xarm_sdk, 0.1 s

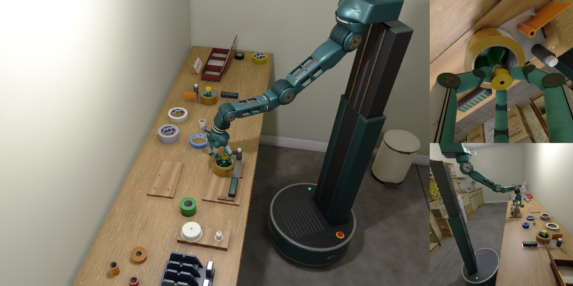R 622 62 107, -26 1 -97, -96 5 26, 32, tips 0 -24 153, 21 12 152, -21 12 153. Base. Camera 1043 1261 1290, -23 -72 -66, -96 29 1
arm.set_servo_cartesian([622.4, 62.0, 107.2, 164.9, -0.2, -93.0])
arm.set_gripper_position(186)
arm.move_thumb(0.0, -23.8, 152.9)
arm.move_index(21.5, 12.4, 152.4)
arm.move_middle(-21.4, 12.4, 152.7)
base.move(0.0, 0.0, 0.0)

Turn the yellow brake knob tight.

arm.set_servo_cartesian([622.3, 61.6, 107.2, 164.9, -0.2, -93.7])
arm.set_gripper_position(80)
arm.move_thumb(0.0, -20.8, 152.4)
arm.move_index(17.5, 10.4, 152.4)
arm.move_middle(-17.8, 10.2, 152.7)
base.move(0.1, 0.0, 0.0)
